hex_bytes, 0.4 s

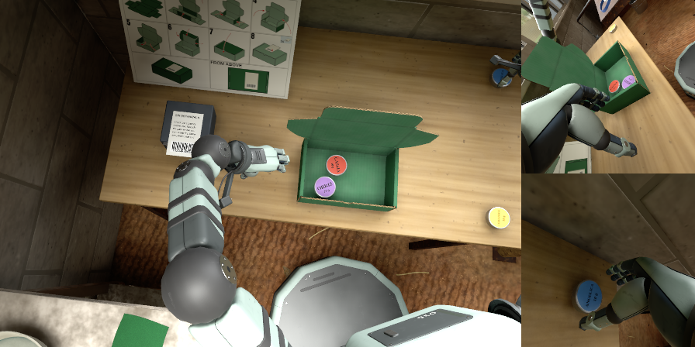R 670 987 506, -1 100 0, 60 0 80, 76, tips 12 -5 104, 18 83 105, 3 83 106, -11 84 102. L 16 886 208, 0 100 0, -98 0 -22, 76, tips 12 5 104, 18 -84 106, 3 -84 105, -11 -84 102. Base. Camera 1040, 1 97 22, 100 -1 0

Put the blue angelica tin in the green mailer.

8248119798008008002127FF84380D7F47E78008008008007FF7F18008008008008008008000FB800800800800800800800800800800800800800800800
